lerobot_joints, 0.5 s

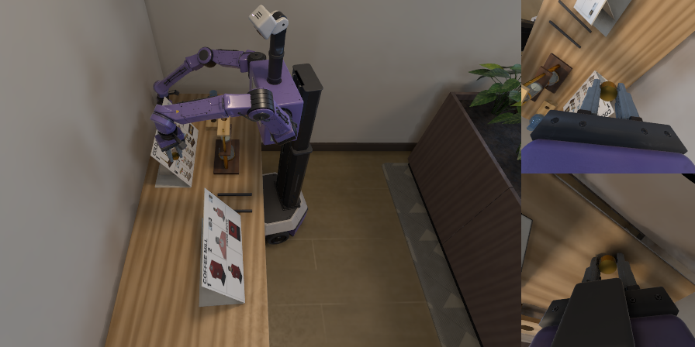R joints 85 39 48 48 -41 -65 -17, 590 -439 737, 0 0 -100, 56 -83 0, 32. L joints 158 19 15 87 3 -90 -30, 526 272 1142, 0 0 -100, 94 34 0, 29. Torso joints 747. Base. Camera 416 1130 2109, -17 -58 -80, -97 23 4
{"right_j1.pos": 85.2, "right_j2.pos": 39.4, "right_j3.pos": 48.0, "right_j4.pos": 47.7, "right_j5.pos": -40.9, "right_j6.pos": -65.0, "right_j7.pos": -16.6, "right_grip.pos": 35, "left_j1.pos": 157.7, "left_j2.pos": 19.4, "left_j3.pos": 14.6, "left_j4.pos": 87.1, "left_j5.pos": 2.8, "left_j6.pos": -90.4, "left_j7.pos": -30.4, "left_grip.pos": 31, "t1.pos": 747.2, "forward.pos": 0.0, "left.pos": 0.0, "turn_left.pos": 0.0}

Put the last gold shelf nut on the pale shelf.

{"right_j1.pos": 89.1, "right_j2.pos": 41.3, "right_j3.pos": 46.7, "right_j4.pos": 52.0, "right_j5.pos": -41.7, "right_j6.pos": -66.2, "right_j7.pos": -14.9, "right_grip.pos": 19, "left_j1.pos": 157.8, "left_j2.pos": 19.5, "left_j3.pos": 14.6, "left_j4.pos": 87.3, "left_j5.pos": 2.8, "left_j6.pos": -90.4, "left_j7.pos": -30.4, "left_grip.pos": 20, "t1.pos": 747.3, "forward.pos": 0.1, "left.pos": 0.0, "turn_left.pos": 0.0}
